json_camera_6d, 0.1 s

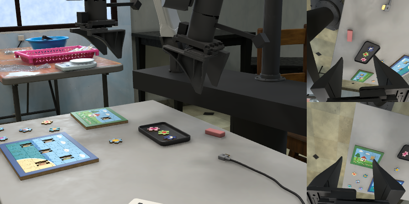R -114 -136 1123, 1 96 27, 58 21 -78, 75. L 117 -37 879, -19 90 38, -55 23 -81, 75. Camera 1108, -3 -97 -25
{"right": {"position": [-0.114, -0.136, 1.123], "rotation": [0.812, -0.162, 0.560, 0.583, 0.215, -0.784], "gripper": 0.075}, "left": {"position": [0.117, -0.037, 0.879], "rotation": [0.816, 0.361, -0.452, -0.547, 0.229, -0.805], "gripper": 0.075}}

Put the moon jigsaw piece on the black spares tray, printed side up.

{"done": true}
